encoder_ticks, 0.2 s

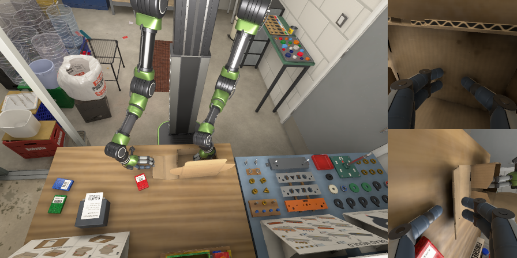R joints 25 15 57 16 -78 -121, 493 -268 835, 2 83 -56, -5 56 83, 31, tips 0 -25 146, 12 23 146, -12 23 147. L joints -29 12 68 -27 -89 -55, 499 22 824, 14 -22 -97, 1 98 -22, 29, tips 0 23 145, 12 -23 147, -12 -23 147. Torso joints 767. Base. Camera 927 -197 1853, -54 17 -82, 13 98 12
2337,2219,2701,2232,1165,676,31,0,-25,146,12,23,146,-12,23,147,1714,2183,2827,1740,1039,1423,29,0,23,145,12,-23,147,-12,-23,147,767,0,0,2048

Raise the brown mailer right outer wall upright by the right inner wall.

2301,2197,2734,2226,1169,715,30,0,-25,146,12,23,146,-12,23,147,1719,2184,2805,1748,1065,1426,43,0,38,149,12,-23,146,-12,-23,147,766,0,0,2048
